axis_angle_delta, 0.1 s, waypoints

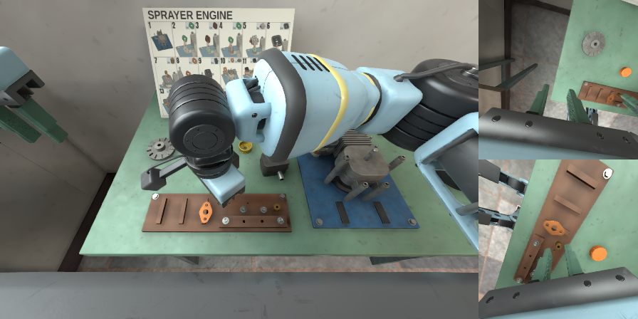R 367 43 54, 0 0 -100, 76 65 0, 25. L 413 319 188, 0 0 -100, 0 -100 0, 36. Base. Head 0 54. Camera 212 0 398, 58 0 -81, 0 -100 0

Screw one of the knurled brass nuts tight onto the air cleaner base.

right position: 0.0 0.0 -2.2; rotation: -0.42 0.23 -0.88 0.8
left position: 0.0 0.0 0.0
base: -0.1 0.1 0.0
head: 0.3 -0.4
